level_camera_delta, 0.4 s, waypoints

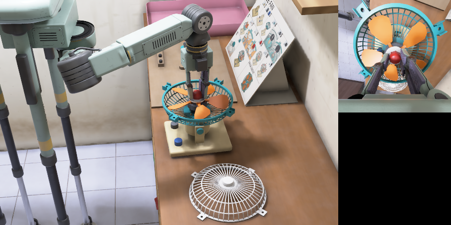R 58 895 1325, 0 100 0, 95 0 32, 28. Base. Camera 1084, -2 59 81, 100 3 0

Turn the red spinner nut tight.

R500500502500605500472 B500500500
